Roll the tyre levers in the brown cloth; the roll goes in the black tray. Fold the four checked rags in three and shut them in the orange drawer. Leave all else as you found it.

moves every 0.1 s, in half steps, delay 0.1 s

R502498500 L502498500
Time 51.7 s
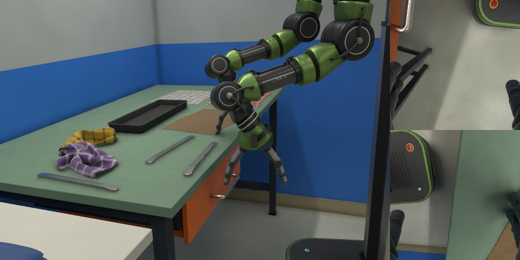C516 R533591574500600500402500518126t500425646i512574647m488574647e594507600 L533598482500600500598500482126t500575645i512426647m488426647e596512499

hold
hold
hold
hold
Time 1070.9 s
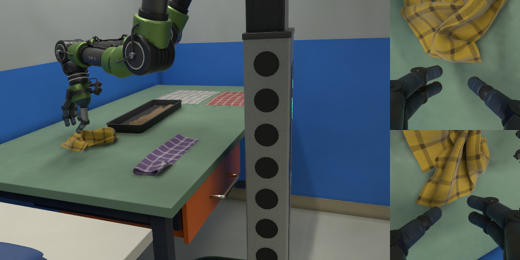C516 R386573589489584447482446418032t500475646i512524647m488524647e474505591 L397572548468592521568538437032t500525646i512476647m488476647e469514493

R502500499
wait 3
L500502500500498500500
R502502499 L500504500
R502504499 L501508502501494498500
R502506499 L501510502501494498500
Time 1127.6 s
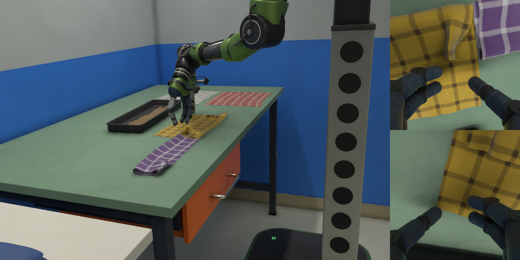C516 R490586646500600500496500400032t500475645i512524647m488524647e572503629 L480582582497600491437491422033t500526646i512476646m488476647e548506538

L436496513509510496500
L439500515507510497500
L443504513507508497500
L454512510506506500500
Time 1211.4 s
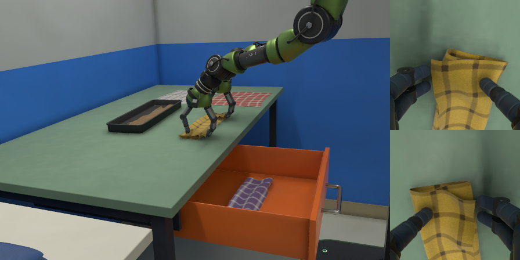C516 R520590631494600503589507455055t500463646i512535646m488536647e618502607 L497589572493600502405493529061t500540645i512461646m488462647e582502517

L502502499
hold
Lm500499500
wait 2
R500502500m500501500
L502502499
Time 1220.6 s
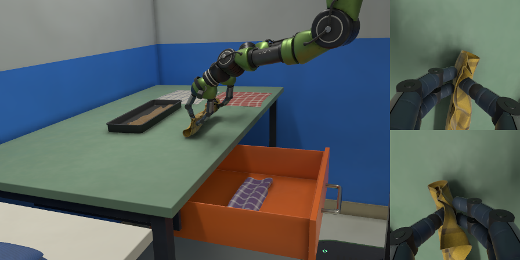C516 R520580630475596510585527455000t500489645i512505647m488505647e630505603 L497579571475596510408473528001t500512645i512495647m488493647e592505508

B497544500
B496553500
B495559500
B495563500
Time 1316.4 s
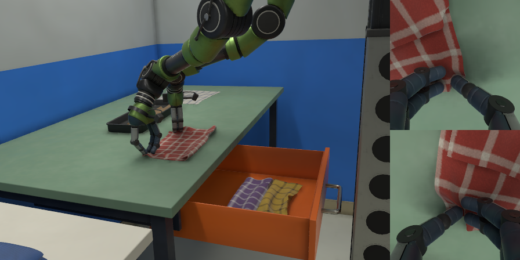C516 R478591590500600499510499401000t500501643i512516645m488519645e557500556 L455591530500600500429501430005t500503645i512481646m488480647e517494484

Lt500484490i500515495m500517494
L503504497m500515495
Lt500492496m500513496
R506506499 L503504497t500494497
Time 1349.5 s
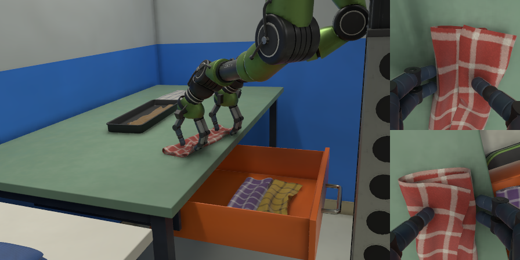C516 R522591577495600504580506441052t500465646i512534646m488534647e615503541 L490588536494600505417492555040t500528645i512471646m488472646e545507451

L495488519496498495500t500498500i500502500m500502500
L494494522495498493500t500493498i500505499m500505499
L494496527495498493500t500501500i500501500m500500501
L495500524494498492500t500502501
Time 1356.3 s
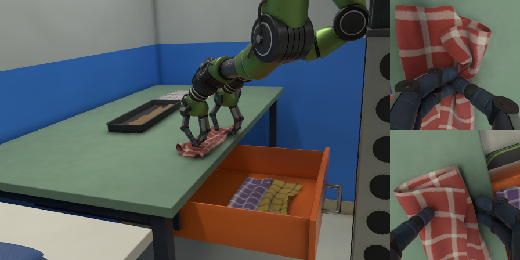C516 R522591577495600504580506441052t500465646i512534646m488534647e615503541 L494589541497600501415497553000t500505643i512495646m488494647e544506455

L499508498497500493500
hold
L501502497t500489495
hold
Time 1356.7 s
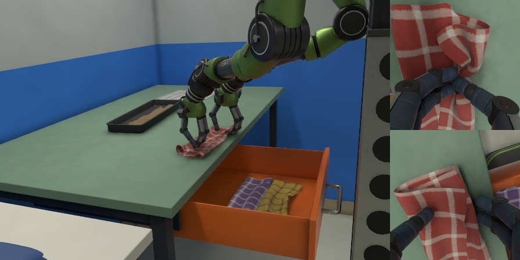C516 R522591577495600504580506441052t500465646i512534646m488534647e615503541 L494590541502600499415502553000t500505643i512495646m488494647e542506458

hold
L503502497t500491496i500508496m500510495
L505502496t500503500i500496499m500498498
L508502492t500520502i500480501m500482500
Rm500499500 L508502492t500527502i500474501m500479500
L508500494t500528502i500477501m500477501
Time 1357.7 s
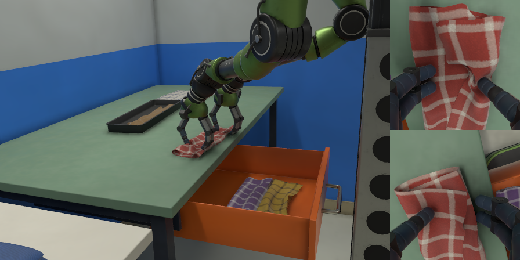C516 R522591577495600504580506441052t500465646i512534646m488534647e615503541 L496590540502600499415502553055t500540645i512467647m488468647e543506456

L508498494t500491499i500505499m500506499
L508498494t500485498i500509498m500510498
L508498494t500482497i500512497m500512497
L509500496t500489499i500509499m500509499
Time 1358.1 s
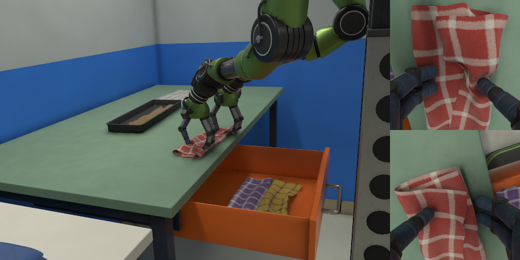C516 R522591577495600504580506441052t500465646i512534646m488534647e615503541 L497590539502600499415502553045t500534644i512472646m488473646e544506455

L509500496t500506502i500491502m500491502
L508500494
L508498494t500509502i500490501
L507498495t500505501m500495500
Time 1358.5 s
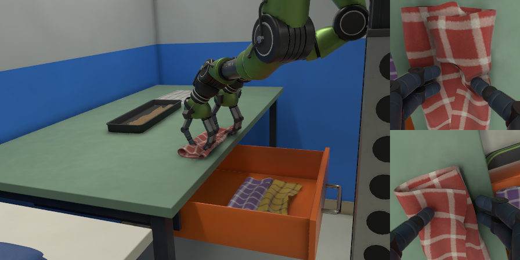C516 R522591577495600504580506441052t500465646i512534646m488534647e615503541 L498590538502600499415502553045t500532645i512469647m488470647e544506454

L507500495
L505500496t500501500
Lt500499500
hold
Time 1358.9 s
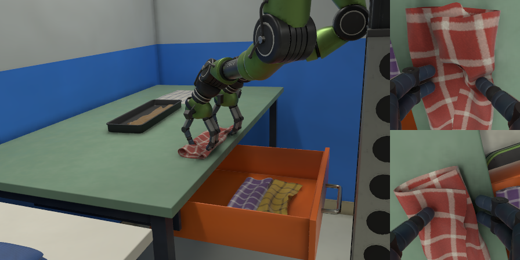C516 R522591577495600504580506441052t500465646i512534646m488534647e615503541 L499590538502600499415502553051t500535646i512467646m488467646e545506453

hold
L500496496
L499490494
Rm500500501 L495482489
L492474486
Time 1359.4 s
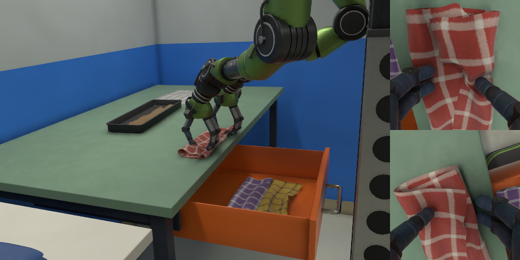C516 R522591577495600504580506441052t500465646i512534646m488534647e615503541 L499590537502600499415502553050t500534646i512467646m488467646e545506453

L488468483
L488464483
L488464481
Rm500501500 L490466482
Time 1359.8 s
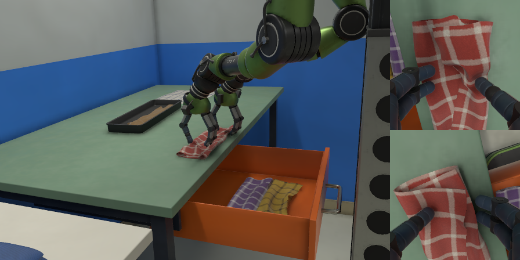C516 R522591577495600504580506441052t500465646i512534646m488534647e615503541 L497585535502600499415502553050t500534646i512467646m488467646e546507450

L491472484
L495480489
L497488493
Rm500501499
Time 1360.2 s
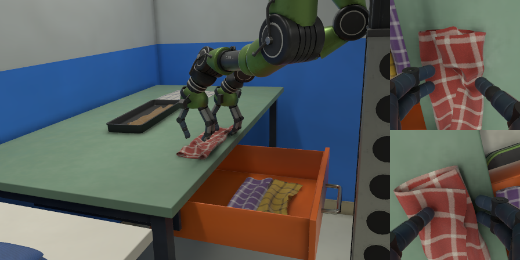C516 R522591577495600504580506441052t500465646i512534646m488534647e615503541 L496580533502600499415502553050t500534646i512467646m488467646e547507448

hold
hold
hold
Ri500501500m500500501 L502498499500498500500t500495500i500505500m500505500
L500500500500494500500
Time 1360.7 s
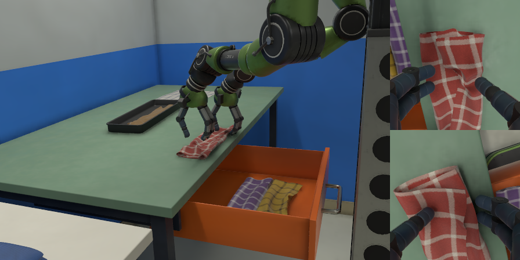C516 R522591577495600504580506441052t500465646i512534646m488535646e615503541 L495580532502600499415502553050t500534646i512467646m488467646e547507448

L501500502502488499500t500494500i500505500m500505500
Rm500499500 L501502502502484499500t500494500i500505500m500505500
L501504502502476499500i500505500m500505500
L501504502501470502500t500495499m500503500
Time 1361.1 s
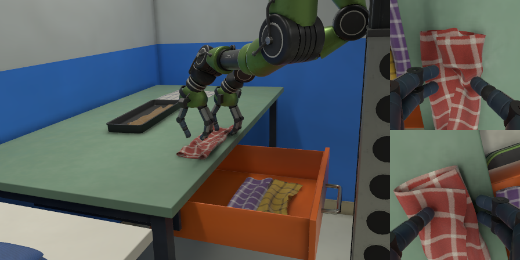C516 R522591577495600504580506441052t500465646i512534646m488535647e615503541 L495580532502600500413502549038t500527646i512473646m488473646e547507448

L499506503501464502500t500499500
Rm500499500 L500506504501460502500
L500506504502458499500
L499506503502458499500t500501500
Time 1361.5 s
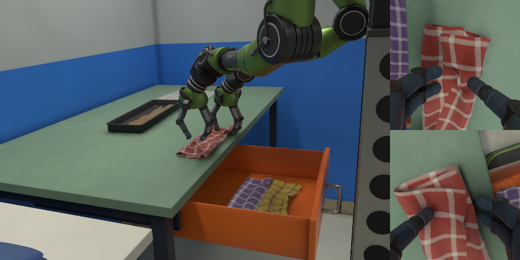C516 R522591577495600504580506441052t500465646i512534646m488534647e615503541 L495581533502600501405501532031t500524646i512476646m488475646e546507450

L499506503500458500500
L499506503500458500500
L500506504500456500500
L499506503502456499500
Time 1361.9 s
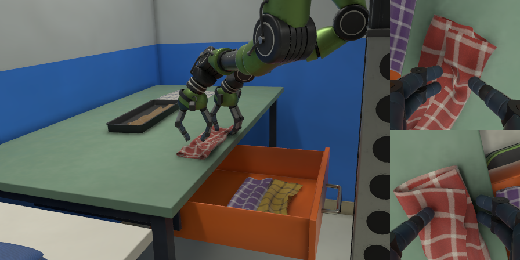C516 R522591577495600504580506441052t500465646i512534646m488534646e615503541 L495582534502600502400502508032t500525646i512476646m488475646e544506454

L500506504502456499500
L499506503502458499500
L500508504500458500500
L500510504500458500500
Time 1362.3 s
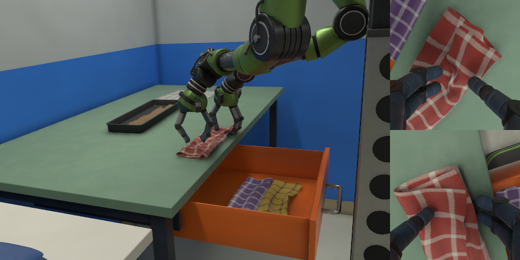C516 R522591577495600504580506441052t500465646i512534646m488534646e615503541 L494584534502600503401502484032t500525646i512476646m488475646e543506458

L500514504502456499500
L500516504501458497500
L500520504501460497500
L500518504501462497500
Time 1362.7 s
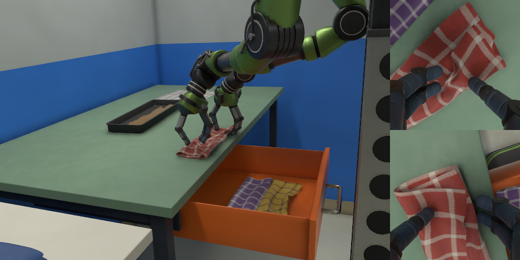C516 R522591577495600504580506441052t500465646i512534646m488534646e615503541 L494586535501600504408503460032t500525646i512476646m488475646e541505463

Rm500498500 L499516503501468497500
L499512503500474500500
L501508502500482500500
L502506499500486500500
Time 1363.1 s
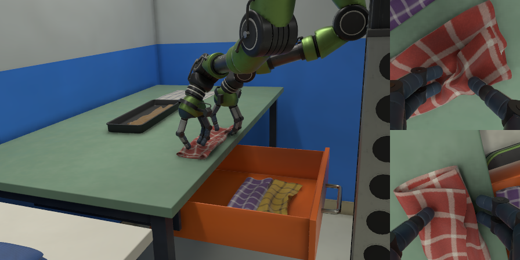C516 R522591577495600504580506441052t500465646i512534646m488534646e615503541 L494589536502600505418504444032t500525646i512476646m488475646e539504468

hold
hold
Rm500500501
hold
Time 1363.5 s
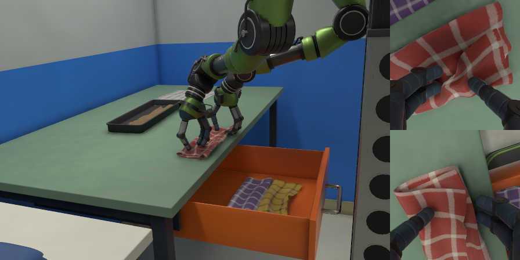C516 R522591577495600504580506441052t500465646i512534646m488533647e615503541 L494590536502600505421504439032t500525646i512476646m488475646e538504469

hold
hold
hold
Rm500501500
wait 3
Rm500501500 L502502499499500503500
L503504501499500507500
hold
Rm500502500
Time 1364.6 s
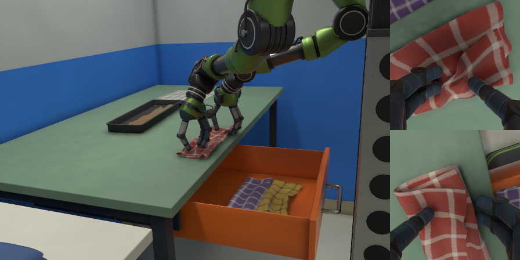C516 R522591577495600504580506441052t500465646i512534646m488533647e615503541 L494590537500600505421503439032t500525646i512476646m488475646e538503470

hold
hold
Lt500495500i500505500m500505500
hold
Lt500495500i500505500
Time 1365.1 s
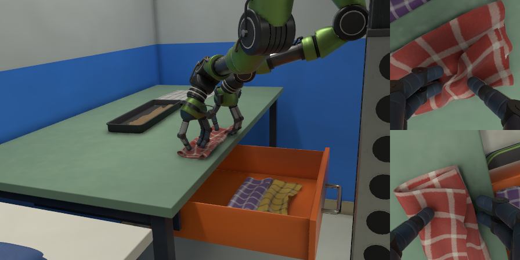C516 R522591577495600504580506441052t500465646i512534646m488534646e615503541 L494590537499600504421502439028t500523646i512479647m488478646e538503470

Lt500495500i500505500m500505500
Lt500495500i500505500
Lt500494500i500505500m500505500
Rm500502500 Lt500494500i500505500m500505500
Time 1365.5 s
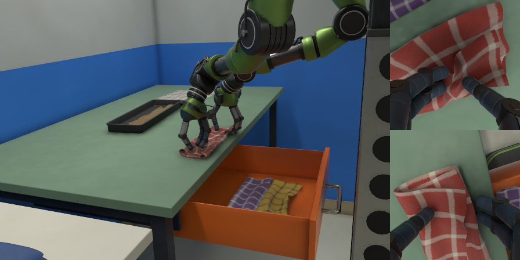C516 R522591577495600504580506441052t500465646i512534646m488534646e615503541 L494590537499600504421502439015t500516646i512485647m488483647e538503470

Lt500494500i500505500m500505500
Lt500494500i500505500m500505500
Lt500494500i500505500m500505500
Ri500499500 Lt500494500i500505500m500505500
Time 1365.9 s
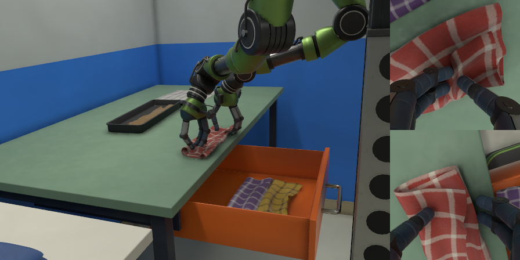C516 R522591577495600504580506441052t500465646i512534646m488535646e615503541 L494590537499600504421502439004t500510646i512490647m488488647e538503470

Lt500494500i500505500m500506500
Lt500497499i500507499m500507499
Rm500500501 Li500508499m500508499
Li500509498m500504498
Lt500488495i500508496m500508496
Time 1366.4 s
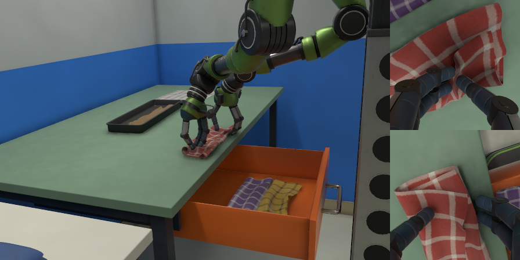C516 R522591577495600504580506441052t500465646i512534646m488535646e615503541 L494590537499600505421502439002t500510647i512492648m488490648e538503470

Lt500480491i500512493m500513494
Lt500475487i500516491m500518492
hold
hold
hold
hold
hold
Rm500499500
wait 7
Rm500499499
hold
hold
hold
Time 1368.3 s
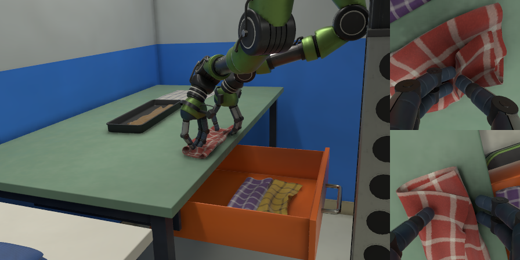C516 R522591577495600504580506441051t500465646i512534646m488533646e615503541 L494590537499600505421502439000t500509647i512493648m488491647e538503470

Rt500500499i500501500m500501500 L501496497
L503488497
Rm500501501 L503474497
L504460498501500502500
L504450498502500506500
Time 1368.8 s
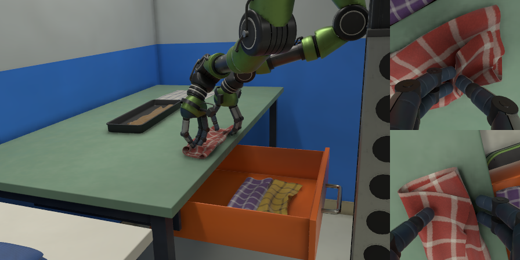C516 R522591577495600504580506441052t500465645i512534646m488534646e615503541 L494588536499600504421502439000t500509647i512493648m488491647e539504469

L506448498502500506500
L506458498502500506500
L504468498502500504500
hold
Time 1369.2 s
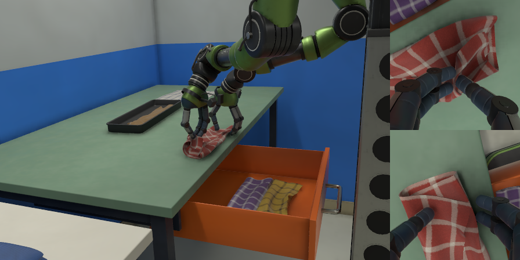C516 R522591577495600504580506441052t500465645i512534646m488534647e615503541 L495580536496600506421500439000t500509647i512493648m488491647e540505466

L502492499501500502500
hold
hold
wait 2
R499494498t500508500i500492500m500492500 L507496497501502502500
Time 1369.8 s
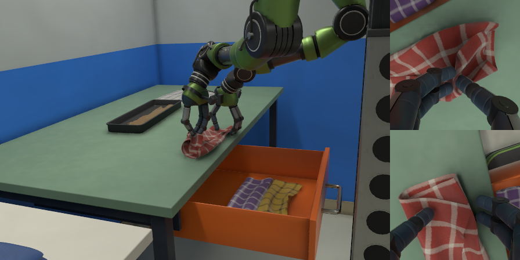C516 R522591577495600504580506441052t500465645i512534646m488534647e615503541 L495579537495600506421500439000t500509647i512493648m488491647e541505465

R499488498t500502500i500499500m500498500 L514494496502504506500
R494474496502498504500t500508499i500494499m500493499 L526496495505506511500
R489464494502496506500t500515496i500488497m500488497 L539502494505508515500
R471460489507490512500t500502500i500497500m500497500 L548520494504510514500
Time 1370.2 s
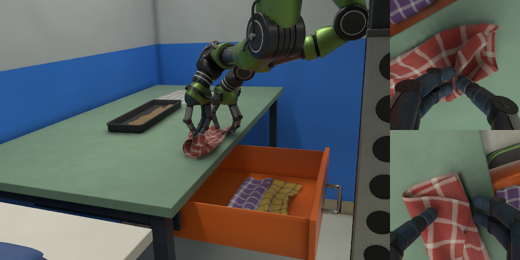C516 R521588577495600504581507441040t500472644i512529646m488528646e615503541 L497578536491599508420498440000t500509647i512493648m488491647e542505463

R458462483512486517500t500501502i500497501m500497501 L548540494501512506500
R455472482512484519500t500500501m500500501 L536550497498510494500
R461482486511486515500t500510498i500493499m500493499 L522552499494506487500
R476492491t500501500i500499500m500499500 L511540500495502485500
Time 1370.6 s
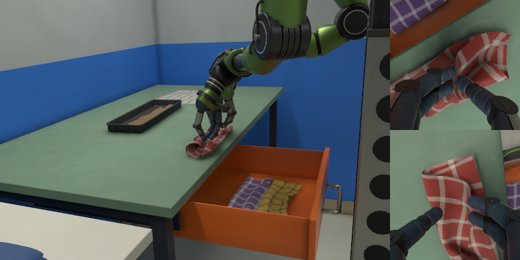C516 R515583575486599509584517448030t500477645i512524646m488523646e617503543 L504584536489599508416496445000t500509647i512493648m488491647e544506460

R487496495502496506500t500506499i500495499m500494499 L504526500496500486500
Rt500495502i500502501m500502501
L501504497498500496500
Ri500502501
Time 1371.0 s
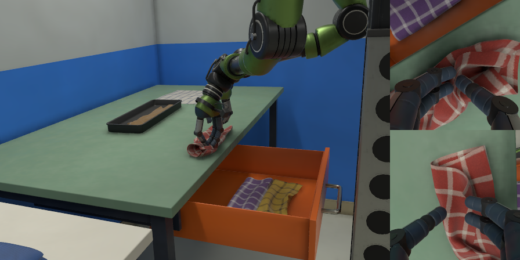C516 R512582574483598510585520450024t500479645i512521646m488520646e616503543 L505589536496600506416500445000t500509647i512493648m488491647e543505463

Rm500502500
hold
hold
R503502501499500498500
R505506502498500496500
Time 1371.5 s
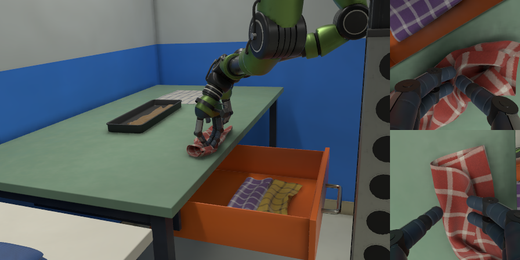C516 R512582574482598510585520450029t500476646i512523647m488523646e617503543 L505589536496600506416500446000t500509647i512493648m488491647e543505463

R513514505497500493500
R518520507496500491500
R522522510493500488500
R523522512493500488500
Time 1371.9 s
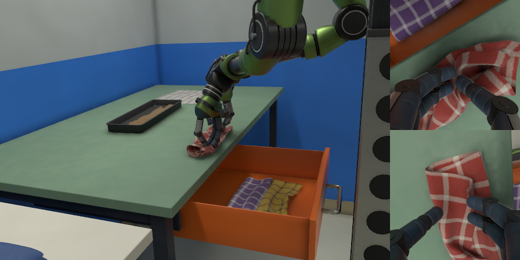C516 R514585575486599508585516450030t500476646i512523647m488523646e616503543 L505589536496600506416500446000t500509647i512493648m488491647e543505463

R518518512493500490500
R514512507496500491500
hold
R504504500
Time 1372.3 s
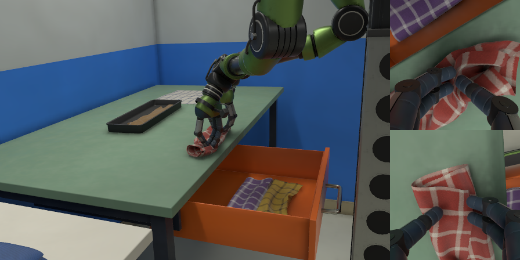C516 R517588577492600505586509450030t500476646i512523647m488523646e614504542 L505589536496600506416500446000t500509647i512493648m488491647e543505463

hold
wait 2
R499496498501500502500
R495496498502500504500 L500498496
R487496499503500507500 L499498494
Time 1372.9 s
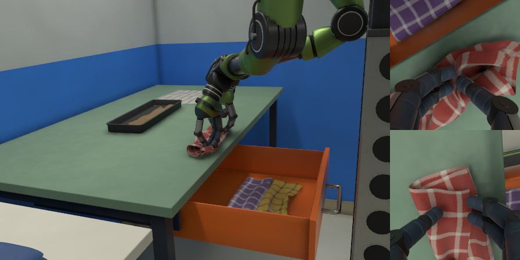C516 R517588577493600504586508450030t500476646i512523647m488523646e613504542 L505589536496600506416500446000t500509647i512493648m488491647e543505463

R480496498507500510500 L500498489
R478498499507500510500 L498500486
R480502498507500510500 L497504484
R486506497 L498506486
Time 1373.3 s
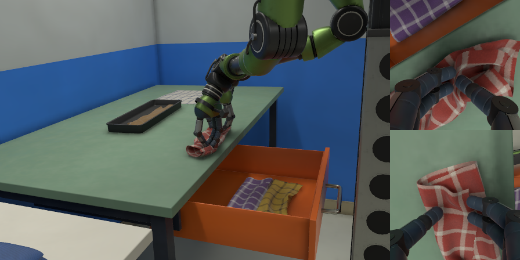C516 R514588578489599507586513450030t500476646i512523647m488523646e613504542 L504589535496600506416500446000t500509647i512493648m488491647e543505462

R493508499 L497508488
R497506499
hold
hold
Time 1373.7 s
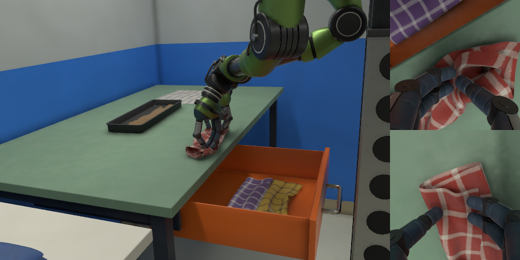C516 R512589578486599509585517450030t500476646i512523647m488523646e612504543 L504590533496600506416500446000t500508647i512492648m488491647e543505461

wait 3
R501500497
R501502497 L501500497
hold
R499502498
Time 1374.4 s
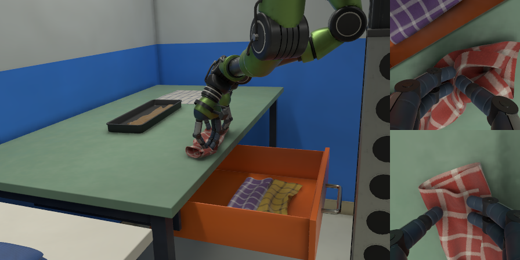C516 R512589578486599509585517450030t500476646i512523647m488523646e612504543 L504590533496600506416500446000t500508647i512492648m488491647e543506461

hold
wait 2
R502498499
R503500503
R507500506
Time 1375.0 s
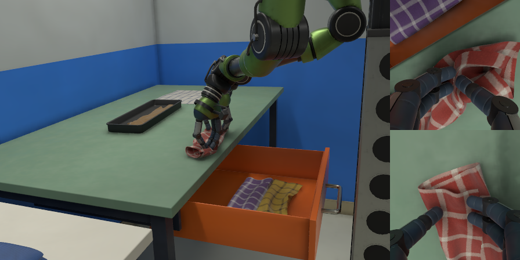C516 R512590577486599509585517450030t500476646i512523647m488523646e612504543 L504589533496600506416500446000t500508647i512492648m488491647e543506461

R508502508
R510502509
R510502509
R510502509
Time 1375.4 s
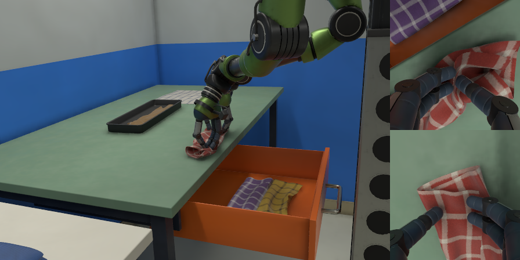C516 R513590579486599509585517450029t500476646i512523647m488523646e612504542 L504589533496600506416500446000t500508647i512492648m488491647e543506461

R510502509i500501500
R510502509
R510502509m500501501
R510502509i500502501
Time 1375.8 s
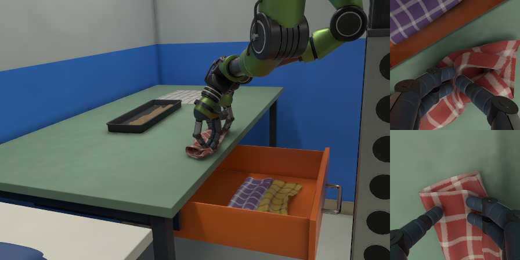C516 R514590580486599509585517450029t500476646i512522646m488522646e612504542 L504589533496600506416500446000t500508647i512492648m488491647e543506461

R510502509
R511502510m500502501
R511502510i500503501
R511502510
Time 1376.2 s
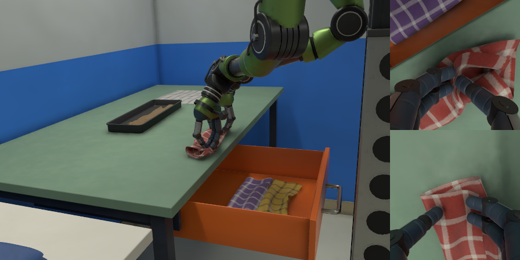C516 R515590582486599508585517450029t500476646i512522646m488522647e613504541 L504589533496600506416500446000t500508647i512492648m488491647e543506461

hold
Rm500502501
L501502497
Ri500504501
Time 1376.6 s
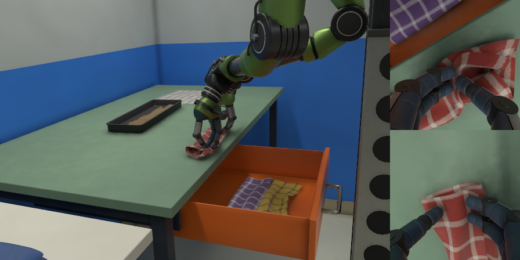C516 R516590583486599509585517450029t500476646i512522646m488523647e613504540 L504590533496600506416500446000t500508647i512492648m488491647e543506461

Rm500502500
hold
Ri500504501 Lt500481490i500514493m500514493
L498502496500498500500t500498496i500499497m500499497
R504502498 L497502493500496500500t500518499i500481499m500482499
L495502493t500524500i500476500m500478500
L495500493500496500500t500527500i500478500m500479500
